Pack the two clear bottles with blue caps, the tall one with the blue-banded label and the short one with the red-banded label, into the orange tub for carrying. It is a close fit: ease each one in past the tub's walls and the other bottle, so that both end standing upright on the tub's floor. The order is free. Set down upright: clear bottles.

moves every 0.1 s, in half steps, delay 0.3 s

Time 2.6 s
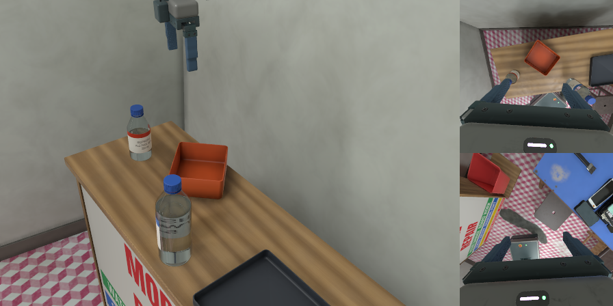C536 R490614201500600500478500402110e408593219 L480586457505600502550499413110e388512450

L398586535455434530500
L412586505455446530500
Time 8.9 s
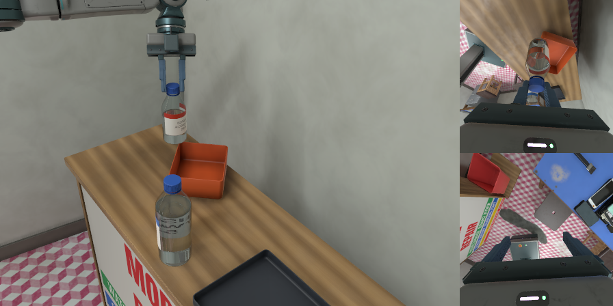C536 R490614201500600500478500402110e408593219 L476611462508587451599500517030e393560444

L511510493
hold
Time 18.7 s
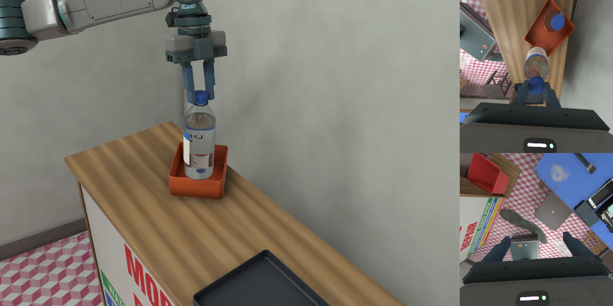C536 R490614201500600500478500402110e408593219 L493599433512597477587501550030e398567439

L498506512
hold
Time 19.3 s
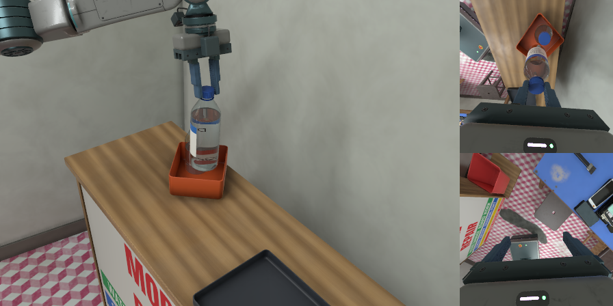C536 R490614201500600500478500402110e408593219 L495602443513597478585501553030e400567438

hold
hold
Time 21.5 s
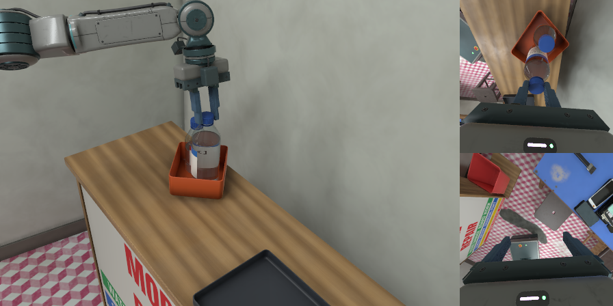C536 R490614201500600500478500402110e408593219 L496618442514597479584500554030e399573435

hold
hold
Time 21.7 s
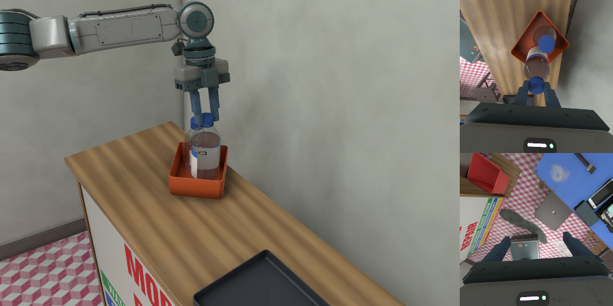C536 R490614201500600500478500402110e408593219 L496618442514597479584500554030e399574435

L496500499500500500540
L496500499500500500540
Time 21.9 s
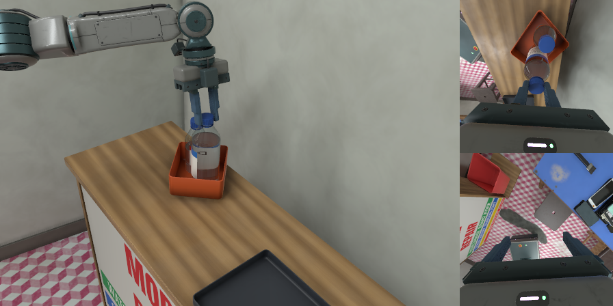C536 R490614201500600500478500402110e408593219 L496618442514597479584500554030e399574435

L496500499500500500540
L496500499500500500540
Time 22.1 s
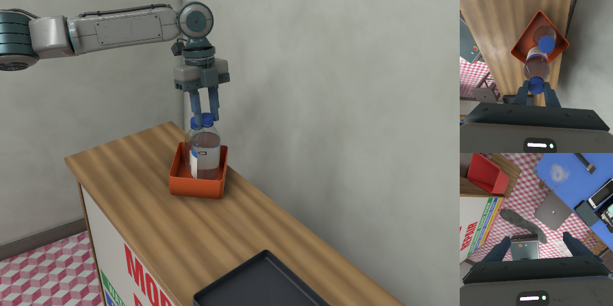C536 R490614201500600500478500402110e408593219 L496618443514597479584500554030e399574435

L498498498500500500540
L498496498500500500540
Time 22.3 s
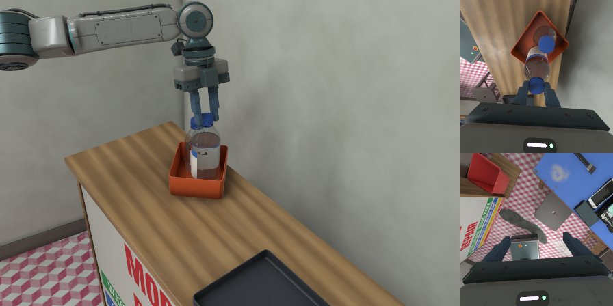C536 R490614201500600500478500402110e408593219 L496618443514597479584500554030e399574435

L496496497500500500540
L496496497
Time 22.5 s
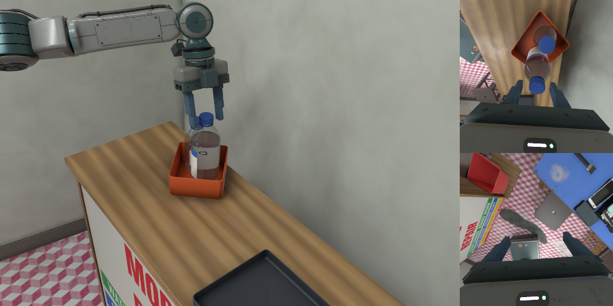C536 R490614201500600500478500402110e408593219 L496619443514597479584500554067e399574435

hold
hold
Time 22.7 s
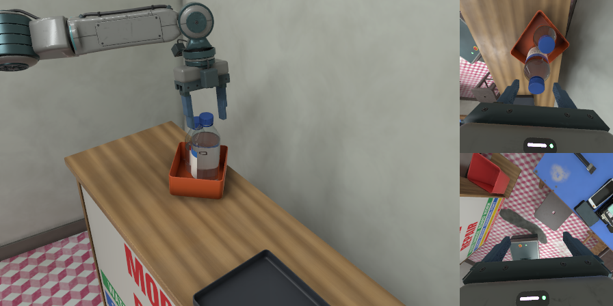C536 R490614201500600500478500402110e408593219 L496619443514597479584500554070e399574435

hold
hold
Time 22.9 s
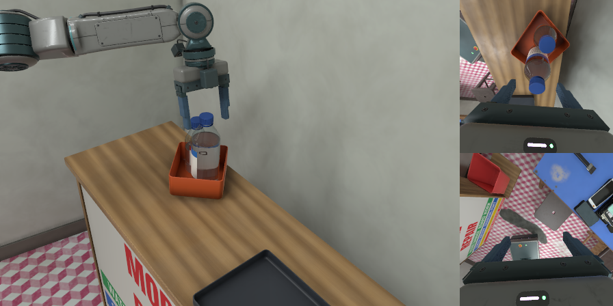C536 R490614201500600500478500402110e408593219 L496619442514597479584500554085e399574435

L496490501
L494478503
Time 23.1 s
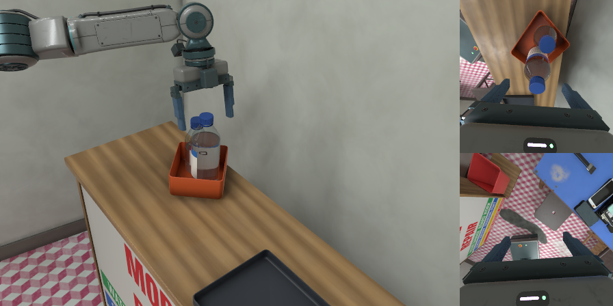C536 R490614201500600500478500402110e408593219 L496619442514597479584500554110e399574435

L491456507
L487428512
L484406514
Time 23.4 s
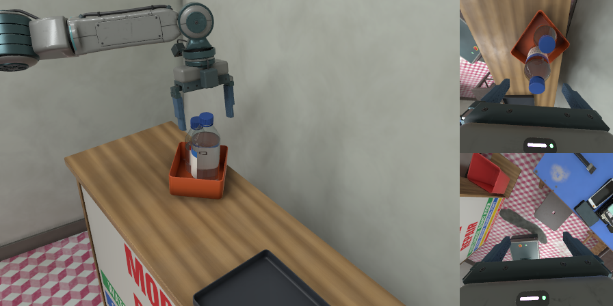C536 R490614201500600500478500402110e408593219 L496619443514597479584500554110e399574435

L482394516498502500500
L484402516
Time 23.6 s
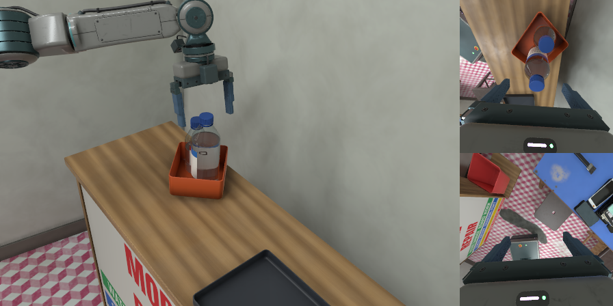C536 R490614201500600500478500402110e408593219 L495616443514597479584500554110e399573436

L485422512
L491448507
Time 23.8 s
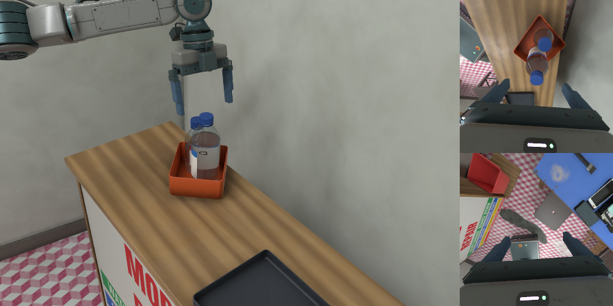C536 R490614201500600500478500402110e408593219 L494608445514597479584500554110e398569438

R498498498
L496486501
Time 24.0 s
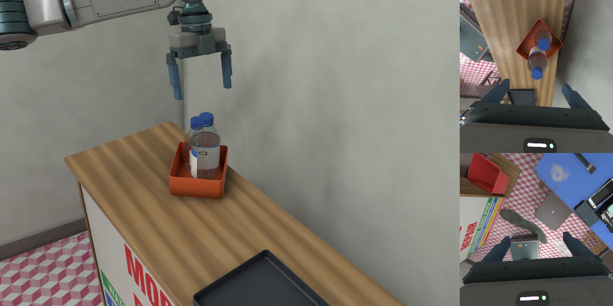C536 R490614201500600500478500402110e408593219 L493600446514597478585500553110e398565440

hold
hold
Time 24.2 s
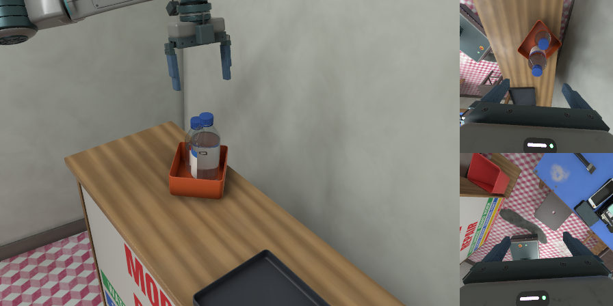C536 R490614201500600500478500402110e408593219 L493597447514597478585500553110e398563441

hold
hold
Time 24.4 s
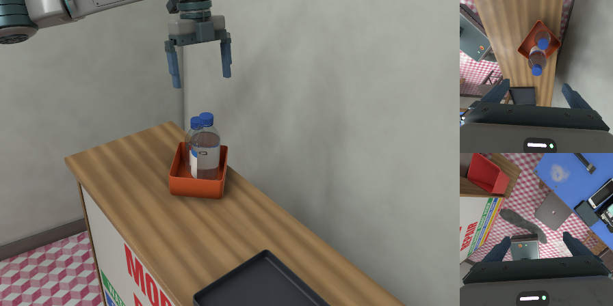C536 R490614201500600500478500402110e408593219 L493596447513597478585500553110e398562441

hold
hold
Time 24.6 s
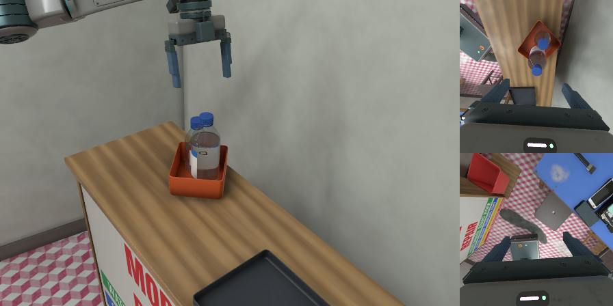C536 R490614201500600500478500402110e408593219 L493596447513597478585501553110e398562441

hold
hold
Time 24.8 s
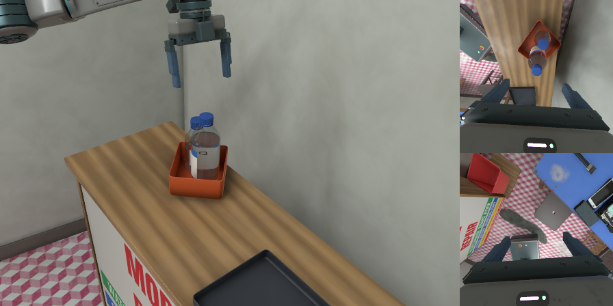C536 R490614201500600500478500402110e408593219 L493596447513597478585501553110e398562441

hold
hold
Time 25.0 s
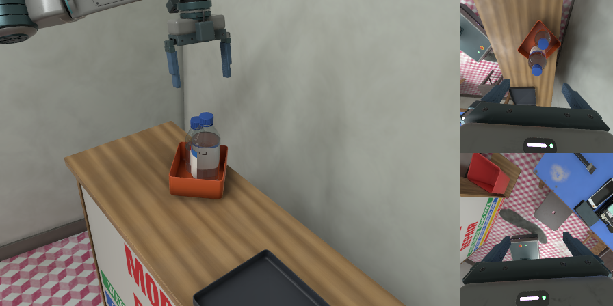C536 R490614201500600500478500402110e408593219 L493596447513597478585501553110e398562441

done
